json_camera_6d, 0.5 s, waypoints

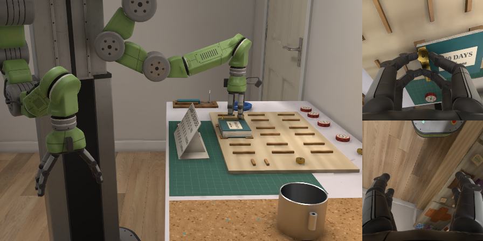R -287 158 1004, 0 95 31, 88 -14 45, 126, tips 18 -74 147, 18 74 147, -18 74 147, -18 -74 147. L 206 -24 1475, 0 95 31, -23 30 -93, 16, tips 19 17 146, 18 -16 145, -18 -5 141, -18 4 141. Base. Camera 490, 0 -95 -31
{"right": {"position": [-0.287, 0.158, 1.004], "rotation": [-0.471, -0.273, 0.839, 0.882, -0.144, 0.448], "gripper": 0.126, "thumb": [0.018, -0.074, 0.147], "index": [0.018, 0.074, 0.147], "middle": [-0.018, 0.074, 0.147], "ring": [-0.018, -0.074, 0.147]}, "left": {"position": [0.206, -0.024, 1.475], "rotation": [0.973, 0.073, -0.217, -0.229, 0.299, -0.926], "gripper": 0.016, "thumb": [0.019, 0.017, 0.146], "index": [0.018, -0.016, 0.145], "middle": [-0.018, -0.005, 0.141], "ring": [-0.018, 0.004, 0.141]}, "base": [0.000, 0.000, 0.000]}

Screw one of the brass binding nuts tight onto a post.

{"right": {"position": [-0.286, 0.158, 1.004], "rotation": [-0.470, -0.272, 0.839, 0.882, -0.144, 0.448], "gripper": 0.126, "thumb": [0.018, -0.074, 0.147], "index": [0.018, 0.074, 0.147], "middle": [-0.018, 0.074, 0.147], "ring": [-0.018, -0.074, 0.147]}, "left": {"position": [0.207, -0.026, 1.479], "rotation": [0.934, 0.110, -0.340, -0.357, 0.288, -0.889], "gripper": 0.001, "thumb": [0.018, -0.015, 0.127], "index": [0.020, 0.027, 0.116], "middle": [-0.018, 0.024, 0.121], "ring": [-0.018, -0.024, 0.121]}, "base": [0.000, 0.000, 0.000]}
